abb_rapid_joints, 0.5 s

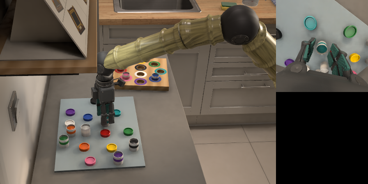R joints 136 -7 -34 89 33 -59 -40, 793 -434 913, 0 0 -100, 0 100 0, 49. Torso joints 469. Camera 1083 715 1833, -28 -78 -56, -95 32 3
MoveAbsJ [135.7,-7.5,-33.9,89.1,32.8,-59.0,-39.7], vmax, fine, tool0;
g_MoveTo 49.5;
Set_torso [468.8];

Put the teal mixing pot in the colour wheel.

MoveAbsJ [135.1,-7.7,-34.2,89.2,33.7,-58.7,-40.3], vmax, fine, tool0;
